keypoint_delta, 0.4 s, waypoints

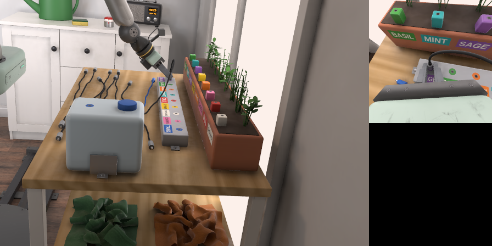R -21 414 1504, 67 70 25, 36 -1 -93, 15. Base. Camera 470, 4 37 93, 100 -10 0

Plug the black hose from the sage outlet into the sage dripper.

R496494498497500508503499494 B500500500
